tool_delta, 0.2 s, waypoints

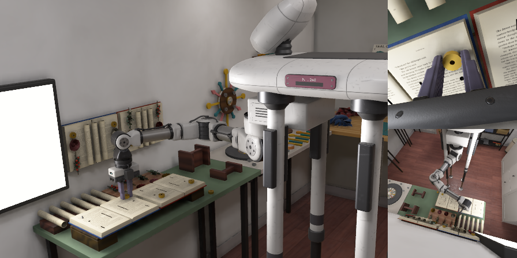R -296 637 1498, 0 100 0, 75 0 66, 24. Base. Camera 723, -1 25 97, 100 5 0

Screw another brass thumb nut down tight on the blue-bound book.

R500500501500500560496 B500500500
